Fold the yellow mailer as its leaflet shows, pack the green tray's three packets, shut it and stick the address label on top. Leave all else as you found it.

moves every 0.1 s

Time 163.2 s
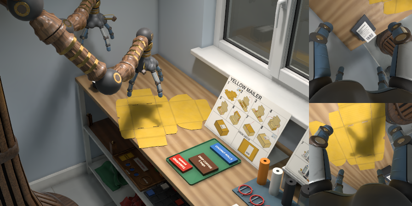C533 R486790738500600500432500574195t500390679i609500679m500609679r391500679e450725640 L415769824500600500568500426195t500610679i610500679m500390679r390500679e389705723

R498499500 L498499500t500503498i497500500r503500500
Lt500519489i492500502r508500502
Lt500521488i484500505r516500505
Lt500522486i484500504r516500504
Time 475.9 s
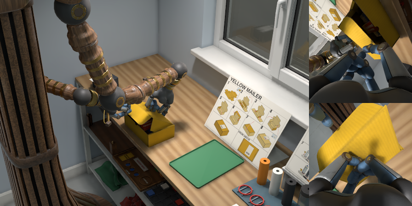C533 R491813709449586497571545554067t500517648i474498610m500604681r524513614e453744637 L468794697572550547458586473000t500522676i475506613m500509661r525491614e325742709

hold
Rt500503496
hold
Lt500494503m500501499
hold
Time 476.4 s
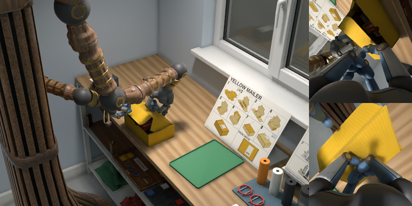C533 R490813709449586497571545554067t500517648i474498610m500604681r524513614e453744637 L468794697573550547458587473000t500520679i475506613m500509662r525491614e325742709

Lt500492502
Lt500488497
Lt500488496
hold
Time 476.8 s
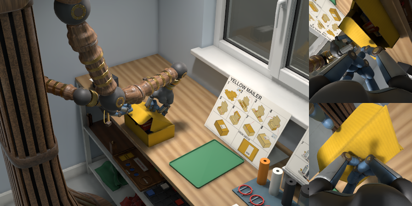C533 R490813709449586497571544554067t500517648i474498610m500604681r524513614e453744637 L468794697573550547458587473000t500515681i475506613m500507663r525491614e325742709

Rt500503496
Lt500491495
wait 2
L503508502501500498500t500491495
L507515505502500497500
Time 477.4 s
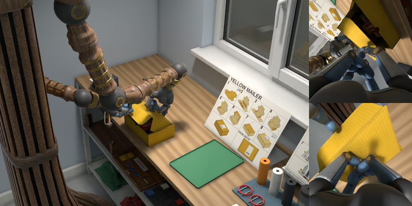C533 R490813709449586497571544554067t500517649i474498610m500604681r524513614e453744637 L470796698573548548460588474000t500515681i475506613m500507663r525491614e326742710

L509516507
L509514506500500499500
L511512507
L513510509t500491495
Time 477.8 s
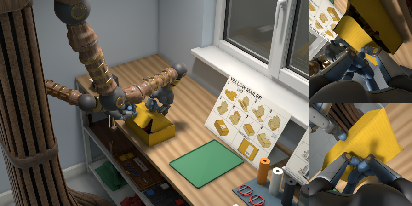C533 R491813709449586497571544554068t500517648i474498610m500605680r524513614e453744637 L474802700574547548461588474000t500515681i475506613m500507663r525491614e331744710

L514509510
Rt500502497 L514507510
L509504507
hold
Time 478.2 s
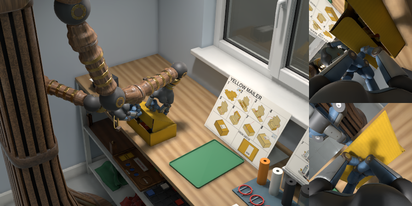C533 R491813709449586497572544554075t500517649i474498610m501611678r524513614e453744637 L479805704574547548461588474000t500515681i475506613m500507663r525491614e335745711

hold
hold
R497504498 L499504500
R497508498 L496508499
R497511498 L495509498
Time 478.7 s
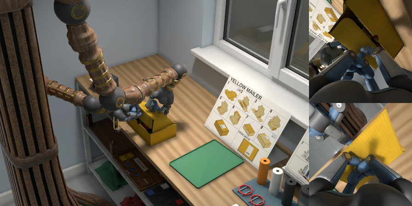C533 R491814709450586498572543555075t500517648i474498610m501611678r524513614e453744637 L478807703574547548461588474000t500515681i475506613m500507663r525491614e335745711

R497512498 L495509497
R497512499 L496509498
R497512499 L497509498
R497509498m499492503
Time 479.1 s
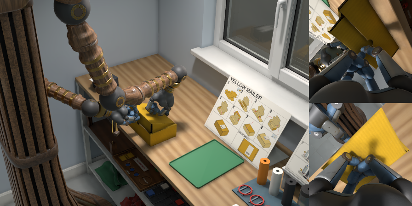C533 R491818709450586498572543555073t500517647i474498610m501610678r525513614e454744638 L476811702574547548461588474000t500515681i475506613m500507663r525491614e335745711

R496505498 L500500500
hold
hold
R497506499499500500500 L494496496
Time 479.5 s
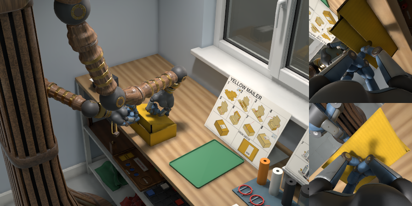C533 R491818709450587498572542555073t500517647i474498609m501609679r525512613e453744638 L476812702574547548461588474000t500515681i475506613m500507663r525491614e335745711

R497509500499500499500 L488493492
R498510500499500498500 L485492491
R499509500499501498500 L485493491
R497508500499501496500 L491495495
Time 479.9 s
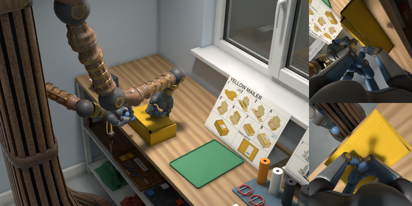C533 R492822710454589498575539554070t500517647i474498610m501607680r525513614e452744637 L470809698574547548461588474000t500515681i475506613m500507663r525491614e331744710

R494507500500500493500t500502497m499497501 L497498498
R492508499500499490500
R491510499500500488500
R492509499500500489500m500498501
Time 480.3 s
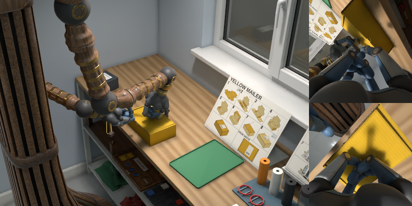C533 R490825710469595499580527554068t500517646i474498609m500605681r525512613e445746633 L470808698574547548461588474000t500515681i475506613m500507663r525491614e330744710

R494507499500500492500m500497501
R496505500500500496500
Rm500498500
Rt500501500
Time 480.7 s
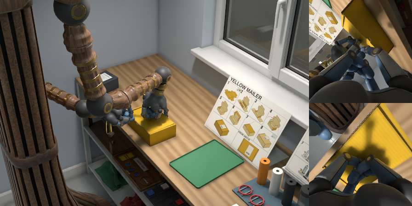C533 R490826710475597499581521554067t500518645i474498609m500604681r525512613e441747631 L470808698574547548461588474000t500515681i475506613m500507663r525491614e330744710

Rm499500500
R497504499 Lt500510501m500495505
Rt500502499m500499501 Lt500512502m500488508
Lt500512502
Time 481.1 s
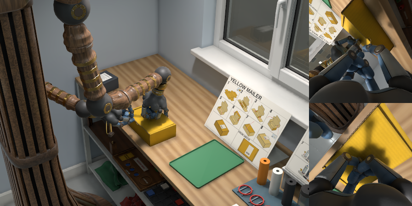C533 R490826710475597500581521554067t500518645i474498610m500605681r525512613e440747631 L470808698574547548461588474004t500524682i475506613m500501668r525491614e330744710

Lt500512501m500489506
Lt500512501m500489506
Lt500512500m500489505
Lt500512500m500489505
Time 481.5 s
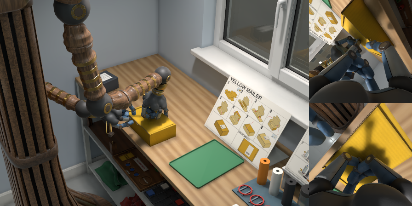C533 R490826710475597500581521554067t500518645i474498609m500604681r525512613e440747631 L470808698574547548461588474031t500538683i475506613m500488674r525491614e330744710

Lt500512500m500490504
Lt500507499m500489504
Lt500502498
Lt500498497
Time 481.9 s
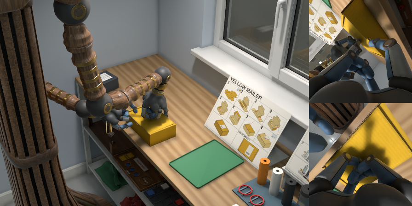C533 R490826710475597500581521554067t500518645i474498610m500604681r525512613e440747631 L470808698574547548461588474050t500546681i475506613m500477679r525491614e330744710

Lt500496497
Lt500495497
R497502499t500501500 L498500501t500494497
R498495499t500501499 L492500509500499499500t500494497
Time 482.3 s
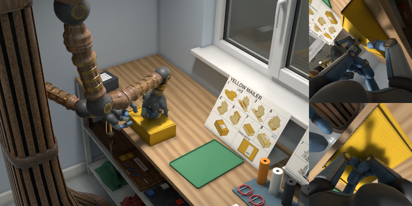C533 R490826710475597500581521554068t500517647i474498609m500604681r525512613e440747631 L470809699574547548461588474045t500540677i475506613m500476679r525491614e330744710

R500487500 L485501518500497497500
R503476501 L477503529499495496500
R505467500500499501500 L471504537499494495500
R505472497500498501500 L474503533500495496500
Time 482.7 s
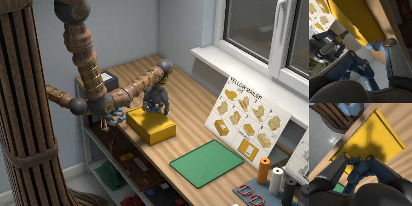C533 R491815710474597499581522555067t500517647i474498610m500603681r525512613e441747631 L459810712573543553468590470042t500537676i475506613m500476679r525491614e320740711

L486501517501497498500
R501498499
hold
hold
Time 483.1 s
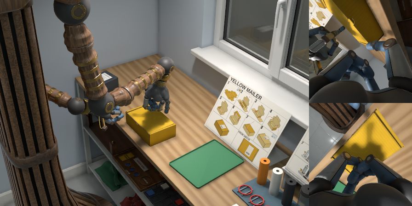C533 R492813709473596499580523556067t500516647i474497610m500603681r525512613e442747632 L458810715572542554469590470042t500537676i475506613m500476679r525491614e317739711

hold
R503489496500497500500 L487501513500498498500
R508480490501493499500 L476503528500497497500
R516482479503486497500 L469504538501497496500
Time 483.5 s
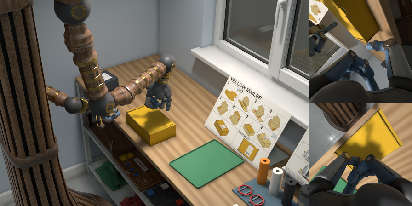C533 R495808706475597498576521562067t500516647i474498610m500603681r525512613e442747632 L451811723572540556473591469042t500537676i475506613m500476679r525491614e313737712

R522489467505478496500 L466505543502496496500
R527494462505474495500 L465505546502496496500
R529496464504473494500 L465504546503497497500
R529498467503473495500 L465504546503498497500
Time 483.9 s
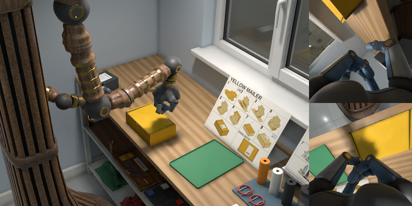C533 R508806691483599498547510588067t500516647i474498610m500603681r525512613e439748628 L435813743571535561479593471042t500537676i475506613m500476679r525491614e302731717

R529499470503472495500 L465505546503498498500
R529499474502472495500 L465505546503498499500
R528500477500472495500 L465505546503499499500
R527501480500472495500 L465504546503500499500
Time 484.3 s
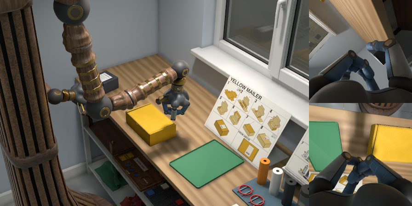C533 R521806680491599495506506600068t500516648i474498610m500603682r525512613e441748627 L420815764571531563481595475042t500537676i475506613m500476679r525491614e293725726

R526501483500473495500 L465504546503500500500
R525501486499473495500 L466504545503500501500
R523501489499473496500 L466505545502500502500e488487519
R521500491499475496500 L471507545502500502500e493490519
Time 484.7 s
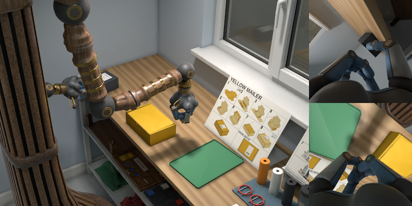C533 R532806674499600493466507594067t500516647i474498610m500603681r525512613e444747627 L405817785571530563479595478042t500537676i475506613m500476679r525491614e287718737

R518499494500479496500 L478509543502500502500e499494521
R514500496500484497500 L487511534
R509500497500489498500 L495509524500500501500
R504500498500494498500 L499505512
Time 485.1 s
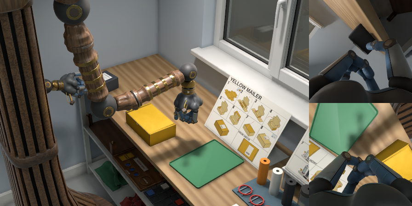C533 R538806673504600493447508585068t500516648i474498610m500603681r525512613e445747627 L400821798571530563478595479042t500537676i475506613m500476679r525491614e288717746

R500500498500498499500
hold
hold
hold
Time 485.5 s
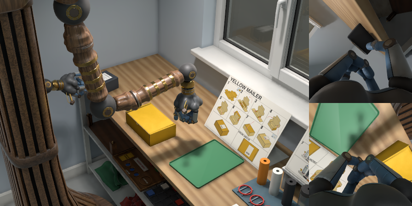C533 R538806673505600493446509584067t500516647i474498610m500603681r525512613e445747627 L400822799571531563477595479042t500537676i475506613m500476679r525491614e288717746

hold
hold
R500500498 L500499498
hold
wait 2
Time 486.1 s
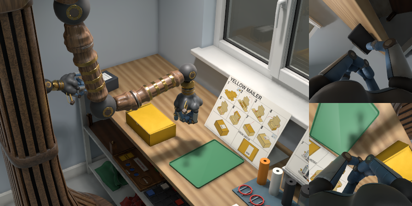C533 R538807673505600493446509584067t500516647i474498610m500603681r525512613e445747627 L400822799571531563477595479042t500537676i475506613m500476679r525491614e288717746

L506499504
L512499510
L514500511
L512500510
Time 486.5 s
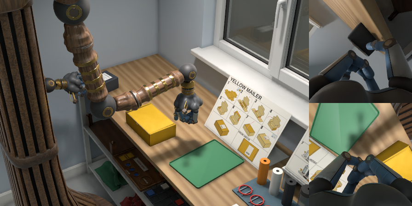C533 R538807673505600493446509584068t500516648i474498610m500603681r525512613e445747627 L405822803571531563477595479042t500537676i475506613m500476679r525491614e291719747

L511499509
L510498508
L506499504
hold
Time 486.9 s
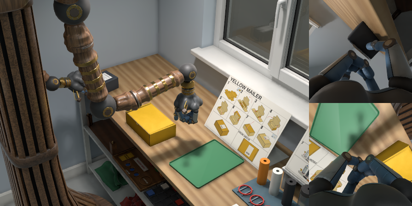C533 R538807673505600493446509584067t500516647i474498610m500603681r525512613e445747627 L409822806571531563477595479042t500537676i475506613m500476679r525491614e293721748

hold
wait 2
Lt500495505m500508498
Lm500510497
Lt500495505m500510497
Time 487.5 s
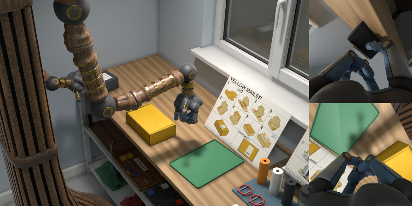C533 R538807673505600493446509584067t500516647i474498610m500603681r525512613e445747627 L409822806571531563477595479033t500534680i475506613m500481678r525491614e293721748

Lt500489500m500510496
Lt500486498m500510496
Lt500483495m500510495
Lt500486495m500510495
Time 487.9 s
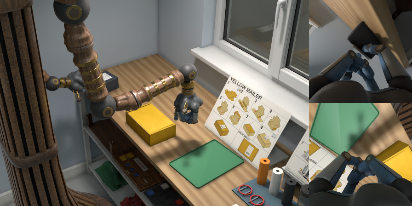C533 R538807673505600493446509584068t500516648i474498610m500603681r525512613e445747627 L409822806571531563477595479007t500519679i475506613m500492673r525491614e293721748

Lm500510495
Lm500509495
Lt500493495m500509495
Lt500492494m500510494
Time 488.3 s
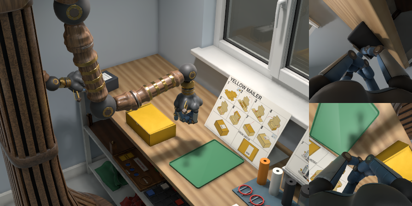C533 R538807673505600493446509584067t500516647i474498610m500603681r525512613e445747627 L409822806571531563477595479000t500514677i475506613m500498671r525491614e293721748

Lt500491494m500511493
L499499498t500493495m500511491
Lt500494496m500512490
Lt500495497
Lt500496497m500512490
hold
L499499498
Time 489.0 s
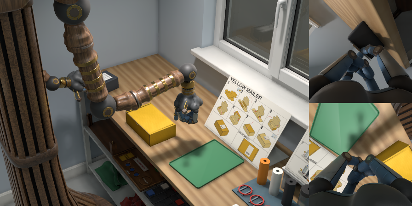C533 R538807673505600493446509584067t500516647i474498610m500603681r525512613e445747627 L409822807571531564477595479000t500514676i475506613m500500669r525491614e293721748

L499493498
L500485499
L503479501e490493493
L505476504t500492495m500505498e490494492
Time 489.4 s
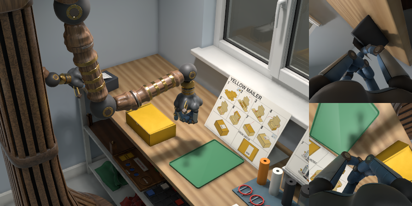C533 R538806673505600493446509584068t500516647i474498610m500603681r525512613e445747627 L410815807571531563477595479000t500516677i475506613m500502667r525491614e290719747

L507470505t500491495m500507498e489493493
L507465505t500490494m500506498e488491491
L507459500t500488493m500508496e486490487
L509457492500501499500t500487493m500509494e486490484
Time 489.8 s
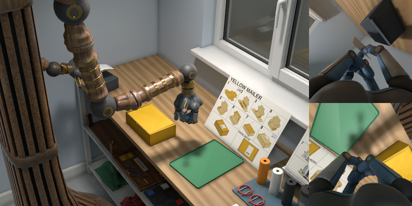C533 R538807673505600493446509584067t500516647i474498610m500603681r525512613e445747627 L413799808571531563477595479000t500516677i475506613m500503669r525491614e284715742

L520468477500501498500t500486492m500511491e496500483
L533484461499501496500
L539494453498502496500
L539497451498502497500
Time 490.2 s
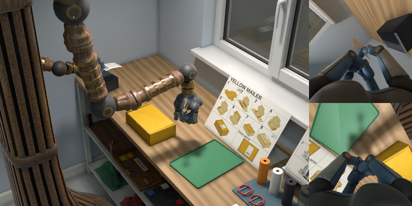C533 R538807673505600493446509584067t500516647i474498610m500603681r525512613e445747627 L428793792574530561481595477000t500515678i475506613m500502669r525491614e286718734

L538498450498502499500
L537499450498503499500e520518492
R499499499 L536499450498503499500e521517495
L536500450497503500500e523518494
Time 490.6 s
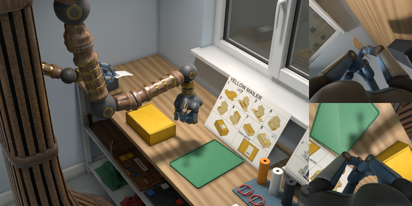C533 R538806673505600493446509584068t500516648i474498610m500603681r525513613e445747627 L444792770576531558481595475000t500515678i475506613m500502669r525491614e295726730

L536500451497503501500e525518493
L536500450498503502500e527518493
L536500450498503502500e530518493
L536500450498503503500e532519493
